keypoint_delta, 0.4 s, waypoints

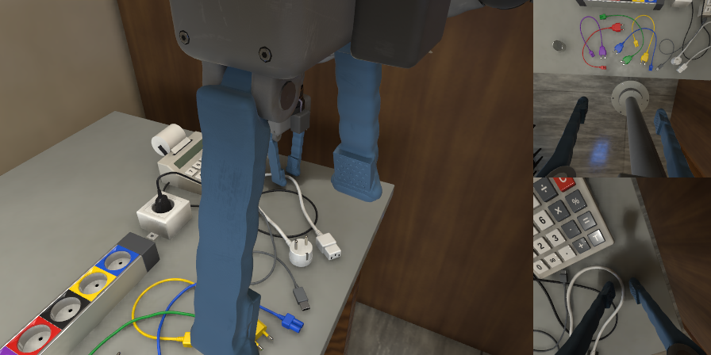R 25 475 648, 0 100 0, 67 -1 74, 28. L 15 162 152, 0 100 0, 58 0 82, 124. Camera 1273, -2 60 80, 100 3 0

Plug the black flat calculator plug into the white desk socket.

R500500500513500514488500486
